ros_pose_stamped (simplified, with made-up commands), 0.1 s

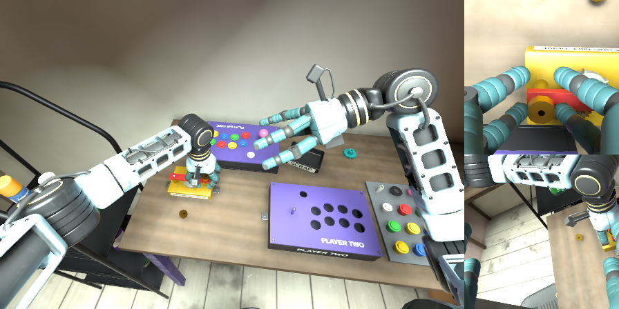R 403 -110 380, 7 89 -45, 85 -29 -44, 112, tips 19 -66 131, 19 66 131, -19 66 131, -19 -66 131. L 521 32 85, 0 0 -100, 22 98 0, 19, tips 19 17 131, 19 -17 131, -19 -19 132, -19 19 132. Base. Head -7 50. Camera 130 -10 681, 63 -8 -77, -12 -99 0
right_pose: {position: {x: 0.4032, y: -0.1100, z: 0.3800}, orientation: {x: -0.753, y: -0.401, z: -0.280, w: 0.441}}
right_gripper: {position: 0.1117}
right_thumb: {thumb_x: 0.0186, thumb_y: -0.0658, thumb_z: 0.1312}
right_index: {index_x: 0.0186, index_y: 0.0657, index_z: 0.1312}
right_middle: {middle_x: -0.0186, middle_y: 0.0657, middle_z: 0.1312}
right_ring: {ring_x: -0.0186, ring_y: -0.0657, ring_z: 0.1312}
left_pose: {position: {x: 0.5214, y: 0.0319, z: 0.0846}, orientation: {x: -0.111, y: -0.994, z: -0.001, w: 0.000}}
left_gripper: {position: 0.0185}
left_thumb: {thumb_x: 0.0186, thumb_y: 0.0175, thumb_z: 0.1307}
left_index: {index_x: 0.0186, index_y: -0.0172, index_z: 0.1310}
left_middle: {middle_x: -0.0186, middle_y: -0.0193, middle_z: 0.1317}
left_ring: {ring_x: -0.0186, ring_y: 0.0194, ring_z: 0.1319}
base: {forward: 0.0000, left: 0.0000, turn_left: 0.000}
head: {pan: -0.120, tilt: 0.879}

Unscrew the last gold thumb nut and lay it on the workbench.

right_pose: {position: {x: 0.4032, y: -0.1100, z: 0.3799}, orientation: {x: -0.753, y: -0.401, z: -0.280, w: 0.440}}
left_pose: {position: {x: 0.5222, y: 0.0200, z: 0.0839}, orientation: {x: 0.210, y: -0.978, z: -0.002, w: 0.001}}
left_gripper: {position: 0.0192}
left_thumb: {thumb_x: 0.0186, thumb_y: 0.0179, thumb_z: 0.1308}
left_index: {index_x: 0.0186, index_y: -0.0173, index_z: 0.1305}
left_middle: {middle_x: -0.0186, middle_y: -0.0143, middle_z: 0.1307}
left_ring: {ring_x: -0.0186, ring_y: 0.0133, ring_z: 0.1309}
base: {forward: 0.0000, left: -0.0002, turn_left: 0.000}
